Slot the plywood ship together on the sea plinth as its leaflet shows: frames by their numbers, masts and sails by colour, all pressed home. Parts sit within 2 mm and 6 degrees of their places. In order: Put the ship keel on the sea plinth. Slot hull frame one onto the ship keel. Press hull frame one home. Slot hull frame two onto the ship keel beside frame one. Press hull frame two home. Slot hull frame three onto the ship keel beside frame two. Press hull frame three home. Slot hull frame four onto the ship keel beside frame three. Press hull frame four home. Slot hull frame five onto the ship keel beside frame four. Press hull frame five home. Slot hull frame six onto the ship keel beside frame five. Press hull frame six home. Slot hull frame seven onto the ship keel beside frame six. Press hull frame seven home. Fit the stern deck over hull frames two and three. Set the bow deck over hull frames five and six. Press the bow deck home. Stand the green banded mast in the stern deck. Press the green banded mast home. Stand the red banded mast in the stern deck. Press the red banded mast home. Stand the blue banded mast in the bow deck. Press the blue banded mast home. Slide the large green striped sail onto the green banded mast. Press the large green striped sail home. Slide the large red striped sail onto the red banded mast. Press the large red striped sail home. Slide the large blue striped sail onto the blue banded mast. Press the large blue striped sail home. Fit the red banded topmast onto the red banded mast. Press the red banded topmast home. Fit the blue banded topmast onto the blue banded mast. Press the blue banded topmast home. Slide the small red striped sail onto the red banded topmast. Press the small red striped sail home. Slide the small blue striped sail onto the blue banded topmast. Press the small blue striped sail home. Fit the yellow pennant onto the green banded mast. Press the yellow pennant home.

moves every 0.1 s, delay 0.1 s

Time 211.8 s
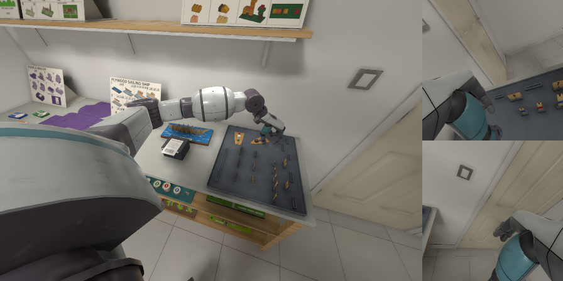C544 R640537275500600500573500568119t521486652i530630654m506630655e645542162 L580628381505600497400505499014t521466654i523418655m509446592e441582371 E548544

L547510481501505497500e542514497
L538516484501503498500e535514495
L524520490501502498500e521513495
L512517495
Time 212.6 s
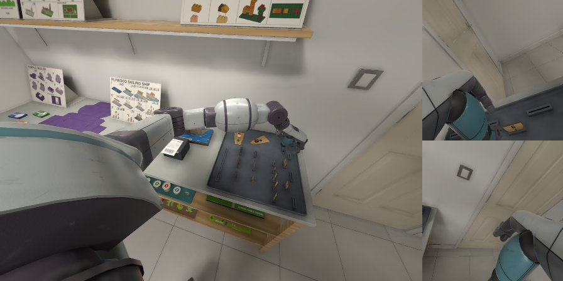C544 R640537275500600500573500568119t521486652i530630654m506630655e645542162 L600637374509600498401509506014t521466654i523418655m509446592e457589369 E548544

L499509498t500497500i500504500
L499516497499500500500t500494500i501507500
L499521497i501507500
L500518498t500494500i501507500
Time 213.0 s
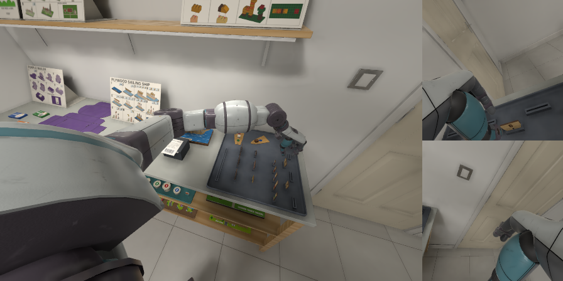C544 R640537275500600500573500568119t521486652i530630654m506630655e645542162 L599640373509600497401509506010t521464654i523421655m509446592e456591368 E548544

L499517498t500495500i501507500
L500514499t500494500i501507500
L500508500t500494500i501507500
Lt500494499i501505499
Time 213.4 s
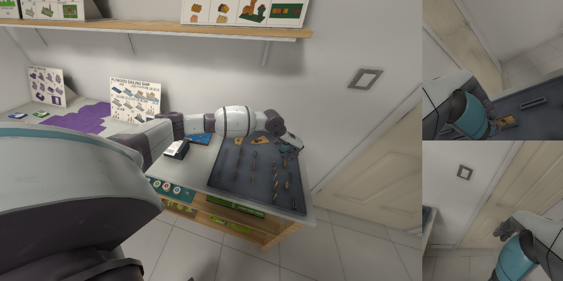C544 R640537275500600500573500568119t521486652i530630654m506630655e645542162 L599647372509600497401509505000t522456654i525431656m509446592e457594367 E548544

Lt500494499
Lt500497499i500504499
Lt501494498i501508498m500500497
Lm500501496
